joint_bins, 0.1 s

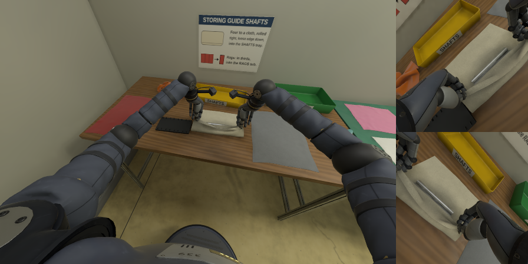R joints 74 23 -69 75 63 -82 38, 625 -91 899, -32 0 -95, 93 17 -32, 0, tips 16 47 122, 22 58 126, 4 55 124, -12 51 122, -27 53 109. L joints 61 20 -46 76 48 -94 28, 626 128 899, -33 0 -95, -93 17 32, 0, tips 15 -47 121, 19 -58 126, 3 -54 124, -13 -51 122, -27 -53 110. Torso joints 655. Base. Head 12 48. Camera 128 17 1365, 65 14 -74, 21 -98 0

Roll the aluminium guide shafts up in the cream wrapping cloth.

128 128 128 127 128 128 128 0 128 128 128 128 128 128 128 128 128 128 128 128 128 128 128 128 128 128 128 128 128 128 0 128 128 128 128 128 128 128 128 128 128 128 128 128 128 128 128 128 128 128 128 128
